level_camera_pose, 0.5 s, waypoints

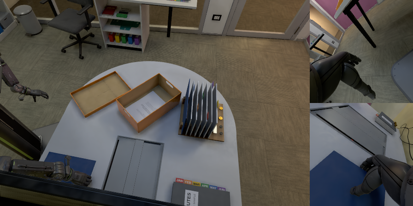R -390 1143 276, -16 97 17, 95 20 -23, 61, tips 13 3 105, 18 75 105, 3 78 106, -10 76 102, -23 78 91. L -936 1321 944, 0 100 0, -93 0 -36, 81, tips 13 10 103, 18 -89 104, 3 -90 105, -11 -90 102, -24 -88 86. Base. Camera 1914, 1 82 57, 100 -1 0
R402786319484597517595520477061t500500500i500500500m500500500r500500500l500500500 L266830486500600500407500464081t500500500i500500500m500500500r500500500l500500500 B500500500

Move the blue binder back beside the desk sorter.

R387786322483597517595521477059m500496500
